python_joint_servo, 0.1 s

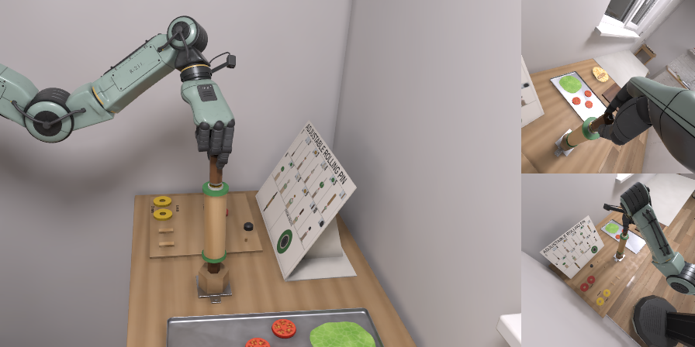R joints 24 51 77 -37 -110 53, 666 -381 1151, 0 0 -100, -10 -100 0, 11, tips 19 35 148, 21 76 150, 9 54 75, -14 51 67. Torso joints 713. Camera 192 -1276 1643, 49 74 -46, 85 -52 6
arm.servo_j([0.417, 0.889, 1.343, -0.652, -1.918, 0.925])
arm.gripper.move(0.011)
arm.move_thumb(0.019, 0.035, 0.148)
arm.move_index(0.021, 0.076, 0.150)
arm.move_middle(0.009, 0.054, 0.075)
arm.move_ring(-0.014, 0.051, 0.067)
torso.move(0.713)

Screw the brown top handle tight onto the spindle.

arm.servo_j([0.415, 0.896, 1.330, -0.659, -1.923, 0.942])
arm.move_thumb(0.019, 0.034, 0.148)
arm.move_index(0.021, 0.077, 0.150)
arm.move_middle(0.009, 0.053, 0.076)
